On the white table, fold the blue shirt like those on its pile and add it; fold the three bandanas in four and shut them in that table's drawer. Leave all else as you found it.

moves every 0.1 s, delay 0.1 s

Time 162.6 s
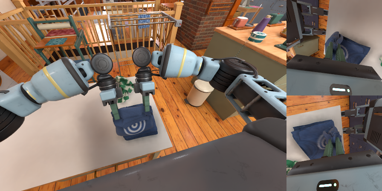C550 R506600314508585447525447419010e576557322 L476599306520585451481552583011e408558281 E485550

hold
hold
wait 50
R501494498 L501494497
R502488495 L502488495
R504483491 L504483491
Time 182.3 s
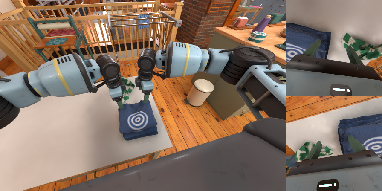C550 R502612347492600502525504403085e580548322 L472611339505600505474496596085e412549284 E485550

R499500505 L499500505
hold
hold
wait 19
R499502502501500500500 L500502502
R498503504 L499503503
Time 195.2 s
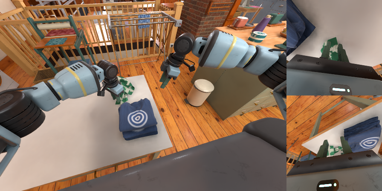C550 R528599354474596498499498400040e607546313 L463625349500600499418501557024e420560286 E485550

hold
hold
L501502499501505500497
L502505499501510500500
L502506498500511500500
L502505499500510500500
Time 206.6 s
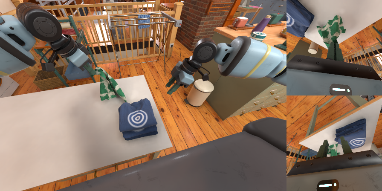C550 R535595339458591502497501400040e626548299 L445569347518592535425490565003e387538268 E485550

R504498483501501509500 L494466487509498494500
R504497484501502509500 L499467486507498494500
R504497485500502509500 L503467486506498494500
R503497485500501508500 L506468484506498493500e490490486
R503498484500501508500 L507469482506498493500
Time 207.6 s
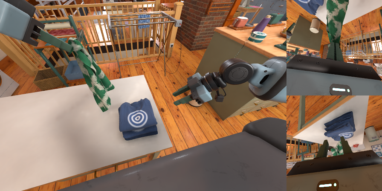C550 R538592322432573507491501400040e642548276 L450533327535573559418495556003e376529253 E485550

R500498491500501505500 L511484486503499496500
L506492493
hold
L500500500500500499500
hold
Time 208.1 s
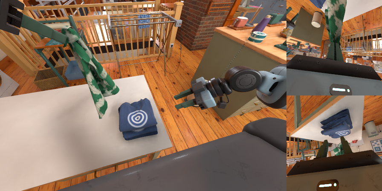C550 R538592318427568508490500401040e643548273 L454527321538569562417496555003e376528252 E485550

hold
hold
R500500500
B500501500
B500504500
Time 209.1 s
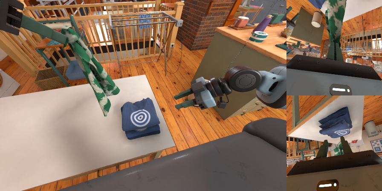C550 R537592318427568507490500401040e642548273 L454527321538569562417497555003e375528251 E485550

B500521500
L499500500 B500523500
B500525500
B500527500
B500529500
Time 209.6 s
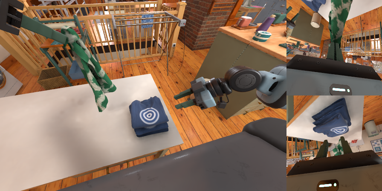C550 R537592318427568507490500401040e641548273 L454527322538569562417497555003e375528251 E485550

B500531500
B500533500
B500535500
B500536500
B500537500
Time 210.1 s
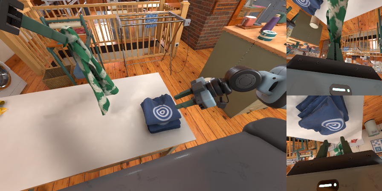C550 R537592318427568507490500401040e641548273 L454527322538569562417497555003e374528251 E485550

B500538500
B500538500
B500539500
B500539500
B500539500
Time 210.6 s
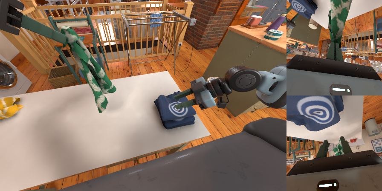C550 R537592318427568507490500401040e641548273 L454527322538569562417497555003e374528251 E485550

B500539501
B500539501
B500538500
B500537500
B500536500
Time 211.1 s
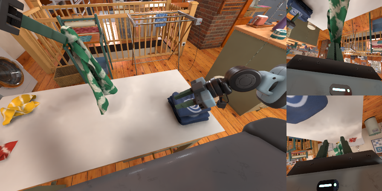C550 R538592318428568507490500401040e641548273 L454527322539568562417497555003e374528251 E485550

B500534500
B500533500
B500532500
B500530500
B500528500
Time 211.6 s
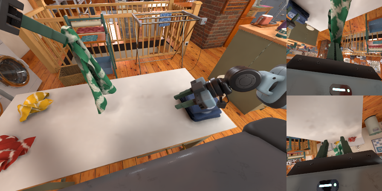C550 R538592318427568507490500401040e642548273 L454527322539568562417497555003e375528251 E485550

B500525500
B500523500
B500521500
B500518500
B500516500
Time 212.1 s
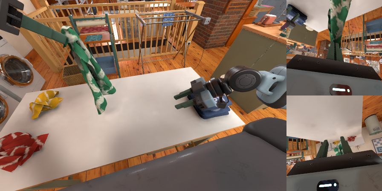C550 R538592318428568507490500401040e642548273 L454527322539568562417497555003e375528252 E485550

B500513500
B500510500
B500507500
B500504500
hold
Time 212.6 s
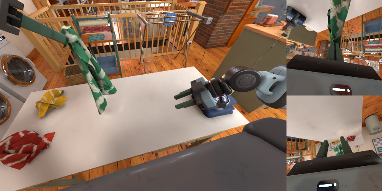C550 R538592318428568507490500401040e643548274 L454527322539568562417497555003e376528252 E485550

hold
hold
hold
hold
hold
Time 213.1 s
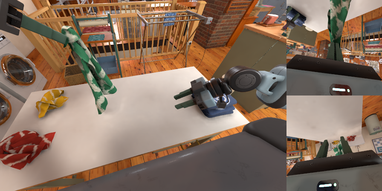C550 R537592318427568507490500401040e643548274 L454527322539568562417497555003e376528252 E485550

hold
hold
hold
hold
hold
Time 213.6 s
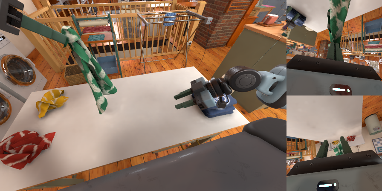C550 R538592318427568507490500401040e643548274 L454527322539568562417497555003e376528252 E485550

hold
R492497501501501502486
R483494503501502505500
R473491505501503508500
R467488506502504510500
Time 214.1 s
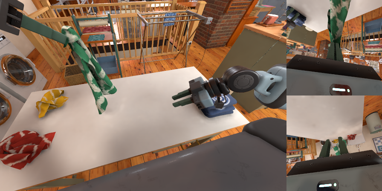C550 R533590319424565510488500401026e641549278 L454527322538568562417497555003e376528252 E485550

R464487505503505510500
R464487504503505510500
R464487502503505511500
R463487501503505511500
R463487500503505512500
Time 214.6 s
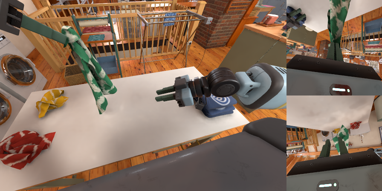C550 R512583321414548520479502402026e633554290 L454527322538569562417497555003e376528252 E485550

R464488499503505512500
R464488498503505513500
R464487497503505513500
R464486497503506513500
R465486497504506513500
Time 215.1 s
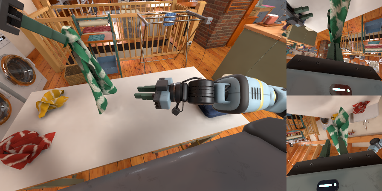C550 R492575320408525530469501405026e617573300 L454527322538569562417497555003e376528252 E485550

R472489497503505511500e467538505
R480492497502504508500e475526502
R490496498e486514500
R497499500
hold
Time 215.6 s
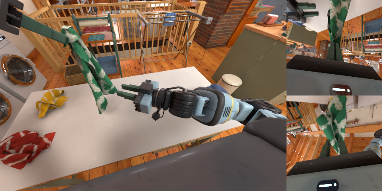C550 R481571319408510537463500407026e606586301 L454527322539568562417497555003e376528252 E485550

R500500500
hold
R498500501500500500494
R495501503
R491502505
R488502508
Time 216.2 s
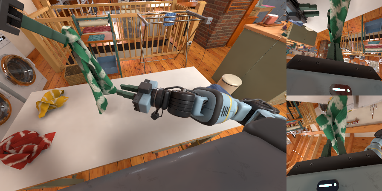C550 R479571320408510537463500407020e604586302 L454527322538569562417497555003e376528252 E485550

R485502509
R484502508
R483502508
R483502508
R483502507
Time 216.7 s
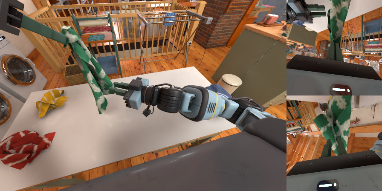C550 R471572325408510537463500407020e595588306 L454527322538569562417497555003e376528252 E485550

R483502507
R485502506
R488501504
R493501503
R497500501
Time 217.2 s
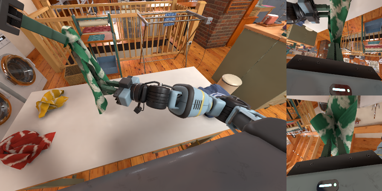C550 R463573328408510537463500407020e588589308 L454527322538569562417497555003e376528252 E485550

hold
hold
hold
hold
hold
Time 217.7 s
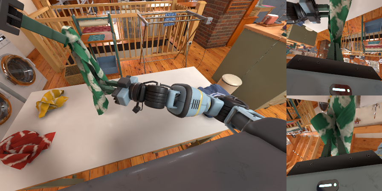C550 R462573328408510537463500407020e587589308 L454527322539568562417497555003e376528252 E485550

hold
hold
hold
hold
hold
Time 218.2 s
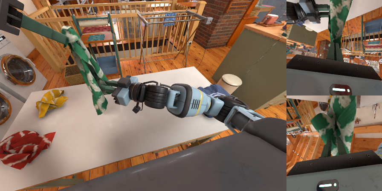C550 R462573328408510537463500407020e587589308 L454527322539568562417497555003e376528252 E485550

hold
hold
hold
R499500498500500500493
R499500496
R498500497
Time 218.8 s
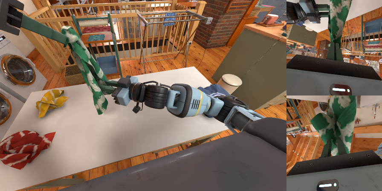C550 R462573327408510537463500407013e587589308 L454527322539568562417497555003e376528252 E485550

R498500498
R497501499
R497501500
R496501501
R496501501e497498502
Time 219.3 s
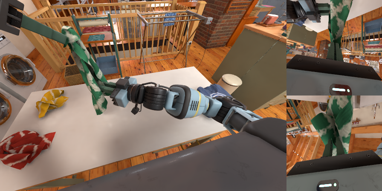C550 R461574327408510537463500407013e585590308 L454527322539568562417497555003e376528252 E485550

Re499497502
R499500501
hold
hold
hold
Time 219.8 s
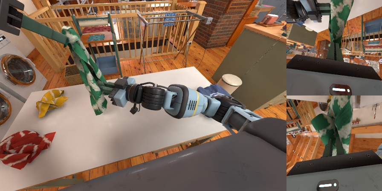C550 R460574327408510537463500407013e585589308 L454527322539568562417497555003e376528252 E485550

hold
hold
R501500500500500500494
R500500500500500500494
R500500500500500500494
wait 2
R500500500500500500495
hold
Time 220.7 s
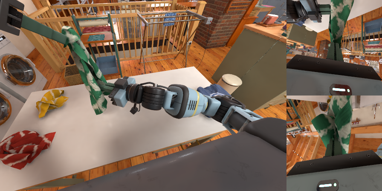C550 R460574327408510537463500407004e585589308 L454527322539568562417497555003e376528252 E485550

hold
hold
hold
hold
hold
R504499499
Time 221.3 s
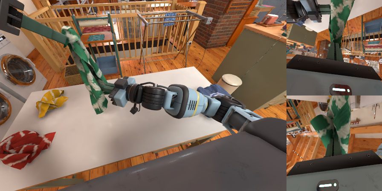C550 R460574327408510537463500407002e585589308 L454527322539568562417497555003e376528252 E485550

R508499497
R513498496
R516497495
R518497494
R517498494
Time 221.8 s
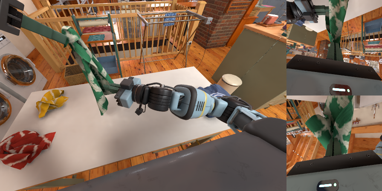C550 R467573325408510537463500407002e592589307 L454527322539568562417497555003e376528252 E485550

R517498495
R517497495
R514497496
R509499497
R504500498
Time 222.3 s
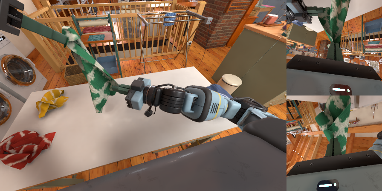C550 R475571322408510537463500407002e600587304 L454527322539568562417497555003e376528252 E485550

hold
hold
hold
hold
hold
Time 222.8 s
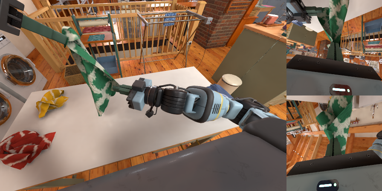C550 R475571322408510537463500407002e600587304 L454527322539569562417497555003e376528252 E485550

hold
hold
hold
hold
hold
